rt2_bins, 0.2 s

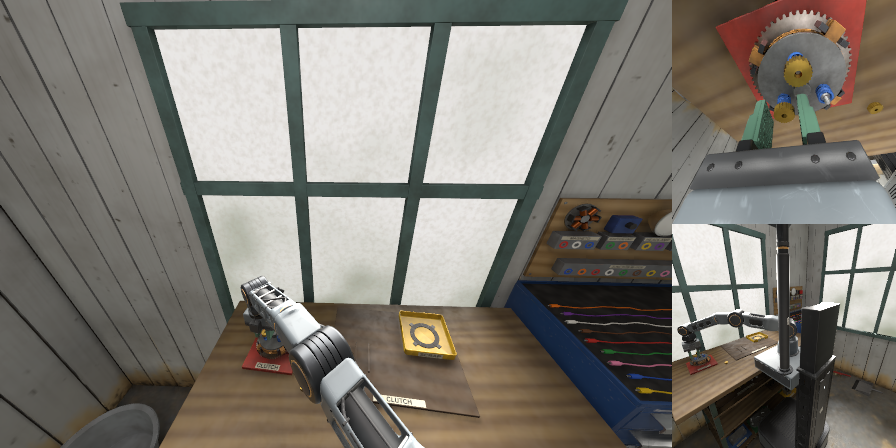R 534 431 95, 1 1 -100, -18 -98 -1, 32. Base. Camera 31 170 771, 89 3 -46, 4 -100 0

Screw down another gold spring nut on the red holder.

0 128 128 128 126 128 208 168 128 128 128
